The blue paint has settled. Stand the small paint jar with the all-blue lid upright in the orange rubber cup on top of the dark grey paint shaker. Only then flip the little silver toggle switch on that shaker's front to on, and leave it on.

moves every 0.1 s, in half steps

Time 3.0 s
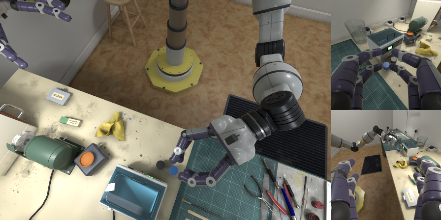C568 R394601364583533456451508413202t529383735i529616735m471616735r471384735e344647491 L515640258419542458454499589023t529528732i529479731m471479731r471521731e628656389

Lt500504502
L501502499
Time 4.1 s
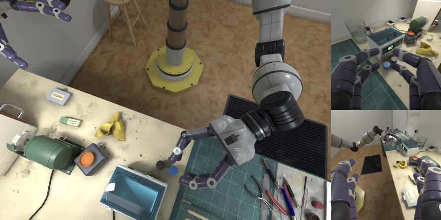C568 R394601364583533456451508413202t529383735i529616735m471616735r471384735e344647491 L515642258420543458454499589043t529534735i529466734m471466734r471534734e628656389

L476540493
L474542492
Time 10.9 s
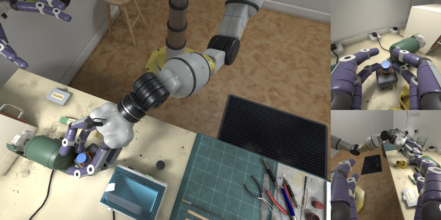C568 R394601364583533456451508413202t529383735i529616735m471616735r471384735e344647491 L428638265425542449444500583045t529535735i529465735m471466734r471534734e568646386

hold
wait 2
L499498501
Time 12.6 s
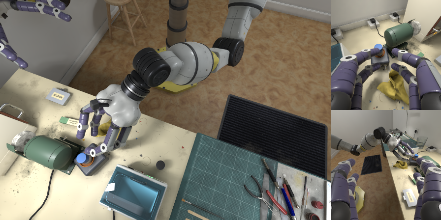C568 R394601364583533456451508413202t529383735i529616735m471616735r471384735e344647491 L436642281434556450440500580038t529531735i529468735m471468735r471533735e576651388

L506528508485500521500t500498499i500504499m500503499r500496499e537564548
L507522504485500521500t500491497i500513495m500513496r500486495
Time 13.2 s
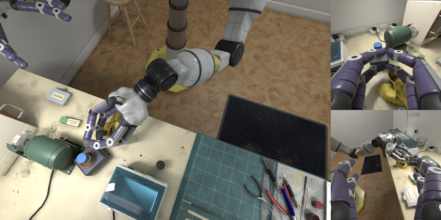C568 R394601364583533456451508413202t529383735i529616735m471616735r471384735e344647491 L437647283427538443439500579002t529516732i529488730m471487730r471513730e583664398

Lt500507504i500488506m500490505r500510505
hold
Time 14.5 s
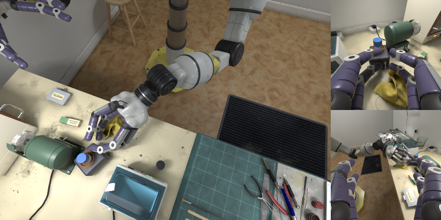C568 R394601364583533456451508413202t529383735i529616735m471616735r471384735e344647491 L437653282427537443439500579022t529524734i529477734m471477734r471523735e584665399

L500522497
L500528497500502500500
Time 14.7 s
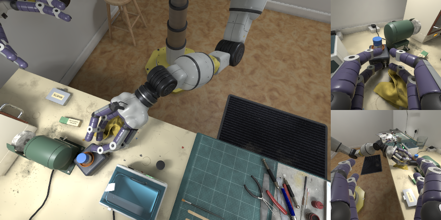C568 R394601364583533456451508413202t529383735i529616735m471616735r471384735e344647491 L437655282426537443439500579022t529524734i529477734m471477734r471523735e584665399

L499526499e501506507
L499516499e497504506
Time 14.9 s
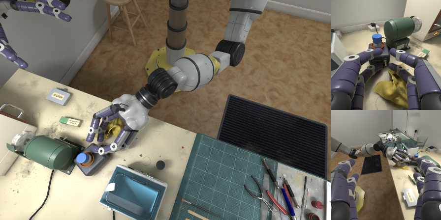C568 R394601364583533456451508413202t529383735i529616735m471616735r471384735e344647491 L436658282426537444440500580022t529524734i529477734m471477734r471523735e585666399

Le497502503
hold
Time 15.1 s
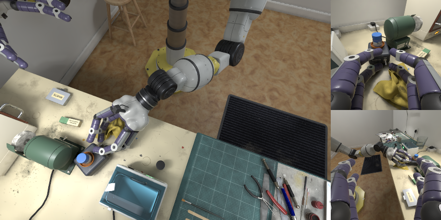C568 R394601364583533456451508413202t529383735i529616735m471616735r471384735e344647491 L436659282426537444440500580022t529524734i529477734m471477734r471523735e585666400

Lt500496500i500504500m500504500r500495500
hold
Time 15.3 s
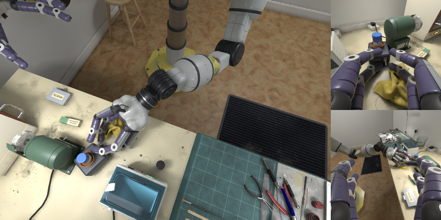C568 R394601364583533456451508413202t529383735i529616735m471616735r471384735e344647491 L436659282426537444440500580020t529523734i529477734m471477734r471522735e585666400

Lt500496500i500504500r500495500
Lt500496500i500505500m500504500r500495500
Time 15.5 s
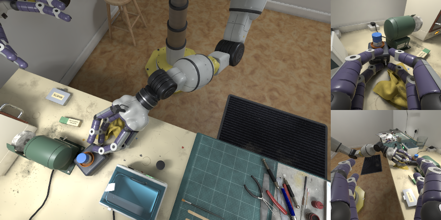C568 R394601364583533456451508413202t529383735i529616735m471616735r471384735e344647491 L436659282426537444440500580014t529520734i529480734m471480734r471519735e584666400

Lt500496500r500495500
Lt500496500i500505500m500504500r500495499
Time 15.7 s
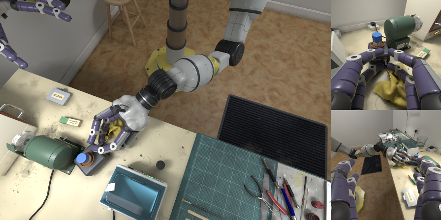C568 R394601364583533456451508413202t529383735i529616735m471616735r471384735e344647491 L436659282426537444440500580009t529517734i529483734m471483734r471516735e584666400

Lt500496500i500505500m500504500r500494499
Lt500496500i500505500m500504500r500495500
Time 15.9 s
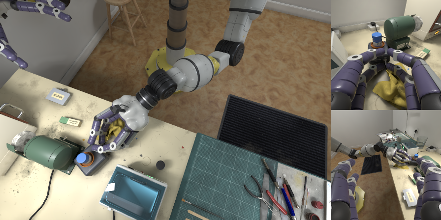C568 R394601364583533456451508413202t529383735i529616735m471616735r471384735e344647491 L436659282426537444440500580003t529515734i529486734m471485734r471514734e584666400

Lt500496500i500505500m500504500r500501500
Lt500496500i500505500m500504500r500501500
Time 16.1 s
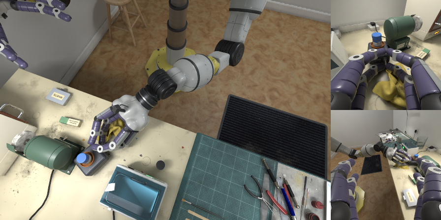C568 R394601364583533456451508413202t529383735i529616735m471616735r471384735e344647491 L436659282426537444440500580000t529512734i529488735m471487734r471513735e584666400

Lt500496500i500505500m500499500
Lt500495500i500506500
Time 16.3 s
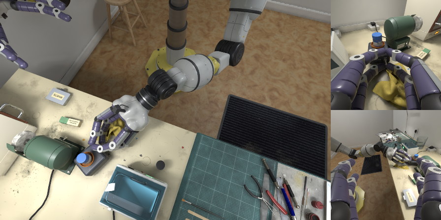C568 R394601364583533456451508413202t529383735i529616735m471616735r471384735e344647491 L436659282426537444440500580000t529511735i529489736m471488734r471514735e584666400

Lt500494500i500506499
Lt500497499i500505498m500503500r500497499
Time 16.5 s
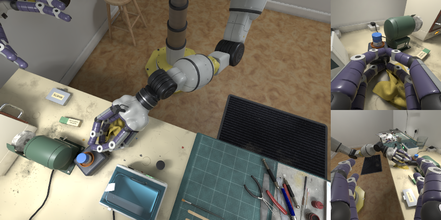C568 R394601364583533456451508413202t529383735i529616735m471616735r471384735e344647491 L436659282426537444440500580000t529511736i529489737m471486734r471514735e584666400

Lt500493497i500511495m500508498r500491497
Lt500490495i500515493m500512496r500487495
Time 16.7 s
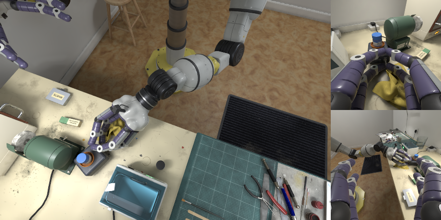C568 R394601364583533456451508413202t529383735i529616735m471616735r471384735e344647491 L436659282426537444440500580000t529510736i529490736m471488734r471512735e584666400

L501496501i500516493m500512495r500487495
L501494501t500491496i500514494m500509496r500490496
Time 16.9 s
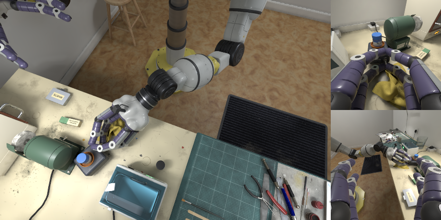C568 R394601364583533456451508413202t529383735i529616735m471616735r471384735e344647491 L437658282426537444440500580000t529510736i529490736m471492733r471508733e585666400

L501490501m500507497r500492497
L501490501t500490496i500516494m500509497r500491497
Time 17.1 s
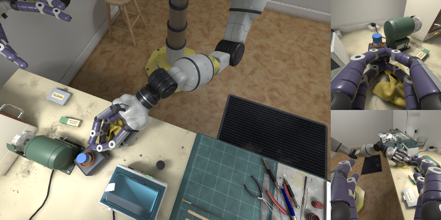C568 R394601364583533456451508413202t529383735i529616735m471616735r471384735e344647491 L437657282426537444440500580000t529510736i529490736m471491733r471510734e585666400

L501492501i500516493r500491496
L501492501
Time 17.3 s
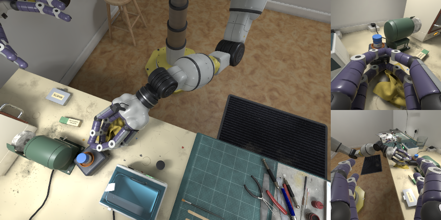C568 R394601364583533456451508413202t529383735i529616735m471616735r471384735e344647491 L437656282426537444440500580000t529510736i529490736m471490734r471510734e585666400

L503494503
L506494506t500496498i500506497m500503499r500496499
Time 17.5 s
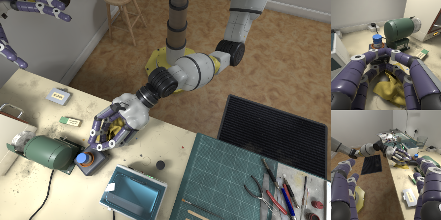C568 R394601364583533456451508413202t529383735i529616735m471616735r471384735e344647491 L437656282426537444440500580000t529510736i529490736m471493733r471508733e585666399

Lt500490495i500515493m500507496r500493497
Lt500495498i500508497m500499500r500501500
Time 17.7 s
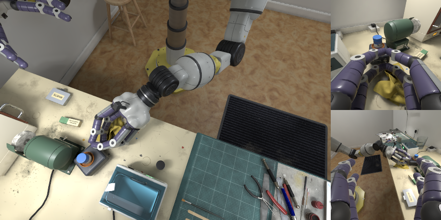C568 R394601364583533456451508413202t529383735i529616735m471616735r471384735e344647491 L438655283426537444440500580000t529510735i529490736m471492733r471508733e586666400

Lt500496498
Li500507497m500498500r500502500
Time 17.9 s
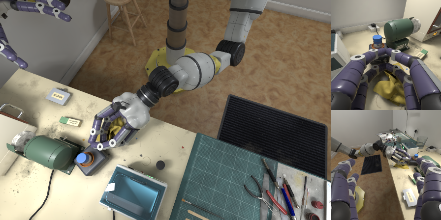C568 R394601364583533456451508413202t529383735i529616735m471616735r471384735e344647491 L438655283426537444440500580000t529511736i529490736m471492733r471508733e585666400

Lt500496498m500497500r500502500
Lm500497500r500502500
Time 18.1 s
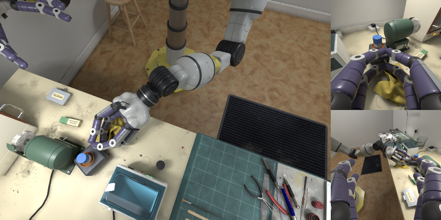C568 R394601364583533456451508413202t529383735i529616735m471616735r471384735e344647491 L438655283426537444440500580000t529511735i529490736m471490733r471510733e585666400

L501500501t500498498i500503497m500497500r500503500
L509492508t500502498i500498498m500495500r500505500
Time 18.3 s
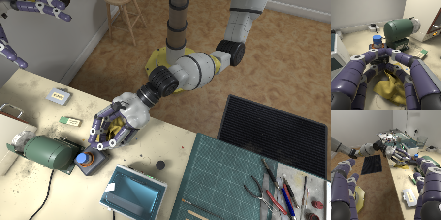C568 R394601364583533456451508413202t529383735i529616735m471616735r471384735e344647491 L438655283426537444440500580000t529511735i529489735m471488733r471512733e586666400

L516482515501500499500t500505499i500495499m500493501r500507501
L521468524504500496500t500517500i500482500m500482501r500517501
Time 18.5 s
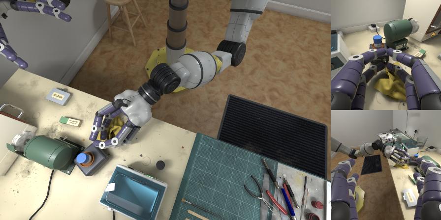C568 R394601364583533456451508413202t529383735i529616735m471616735r471384735e344647491 L440653285426538444439500580004t529515734i529486734m471483734r471517734e587666400

L524456527507502493500t500510500i500489500m500491501r500509501e507490487
L530438532510502487500t500513500i500485500m500487500r500513500e501476473
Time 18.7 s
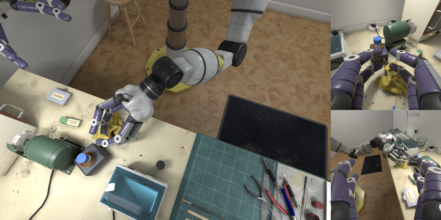C568 R394601364583533456451508413202t529383735i529616735m471616735r471384735e344647491 L443649288427541445440500580023t529525734i529476734m471475734r471525734e588666399

L533424535514500480500i500492500m500493500r500507500e495460456
L533420535515500479500t500508500i500491500m500492500r500508500e488448446
